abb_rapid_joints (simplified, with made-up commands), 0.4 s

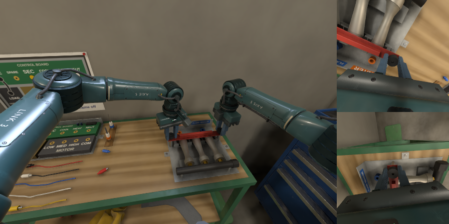R joints 81 12 -81 50 -102 89 97, 609 -112 68, 2 1 -100, -86 -50 -2, 26. L joints 95 22 -107 79 -82 77 -89, 527 98 68, 0 1 -100, -57 82 1, 26. Torso joints 410. Base. Head 12 36. Camera 116 19 494, 79 18 -58, 22 -98 0
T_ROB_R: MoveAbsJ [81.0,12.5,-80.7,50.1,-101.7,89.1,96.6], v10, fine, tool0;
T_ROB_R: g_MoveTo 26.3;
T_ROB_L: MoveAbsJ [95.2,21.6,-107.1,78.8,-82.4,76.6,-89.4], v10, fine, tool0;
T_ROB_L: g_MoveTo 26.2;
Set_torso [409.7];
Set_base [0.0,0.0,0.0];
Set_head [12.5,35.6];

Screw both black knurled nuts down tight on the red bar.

T_ROB_R: MoveAbsJ [80.3,12.2,-79.2,50.2,-103.4,90.1,139.3], v20, fine, tool0;
T_ROB_R: g_MoveTo 36.3;
T_ROB_L: MoveAbsJ [94.6,22.2,-106.4,79.6,-84.1,76.8,-131.0], v10, fine, tool0;
T_ROB_L: g_MoveTo 41.2;
Set_base [0.0,0.1,0.0];
Set_head [12.3,35.6];
